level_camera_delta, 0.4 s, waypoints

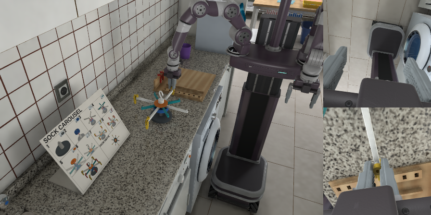R 67 848 1363, -1 100 -2, -90 1 44, 14. L 633 691 978, 0 100 0, -92 0 39, 94. Base. Camera 971, 0 59 80, 100 0 0

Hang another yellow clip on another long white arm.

R500510500500500500486 L500500500 B500500500
